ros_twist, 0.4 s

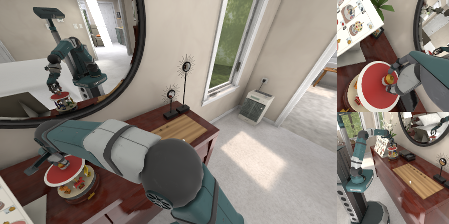R 295 604 213, 0 0 -100, 39 92 0, 15, tips 7 26 124, 23 67 125, 6 45 69. Base. Camera 27 174 675, 80 0 -60, 0 -100 0

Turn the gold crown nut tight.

twist: {linear: {x: 0.000, y: 0.000, z: 0.000}, angular: {x: 0.00, y: 0.00, z: 0.00}}
gripper: {position: 0.000}
thumb: {thumb_x: 0.011, thumb_y: 0.025, thumb_z: -0.003}
index: {index_x: -0.008, index_y: -0.027, index_z: -0.006}
middle: {middle_x: 0.000, middle_y: 0.000, middle_z: 0.000}
cmd_vel: {linear: {x: 0.000, y: 0.000}, angular: {z: 0.000}}
